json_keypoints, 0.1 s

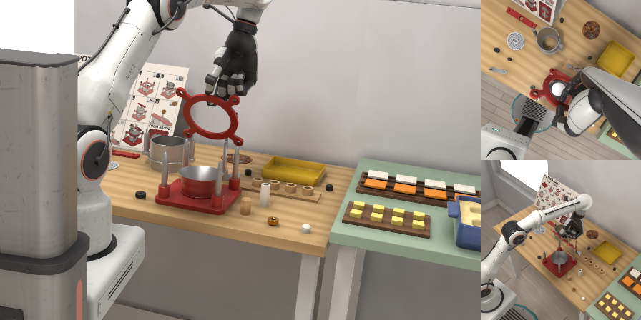R 575 -145 268, -74 26 -63, 64 -4 -77, 2, tips 25 50 154, 26 83 159, 9 64 89, -15 61 80, -29 55 76. Base. Camera -944 -441 596, 95 13 -30, 16 -98 8
{"arm": {"points": [663.9, -176.2, 342.8, 568.4, -144.7, 276.3, 582.6, -145.6, 259.3], "thumb": [24.6, 49.8, 153.7], "index": [26.0, 82.8, 158.7], "middle": [9.4, 63.7, 89.1], "ring": [-14.5, 61.0, 79.9], "little": [-29.4, 54.6, 76.0]}, "base": [0.0, 0.0, 0.000]}

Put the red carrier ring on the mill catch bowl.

{"arm": {"points": [663.3, -176.2, 337.3, 568.9, -145.0, 269.5, 581.7, -145.7, 254.2], "thumb": [27.2, 66.0, 146.7], "index": [30.2, 61.6, 143.6], "middle": [9.4, 63.7, 89.0], "ring": [-14.1, 61.6, 79.1], "little": [-27.9, 54.6, 76.5]}}
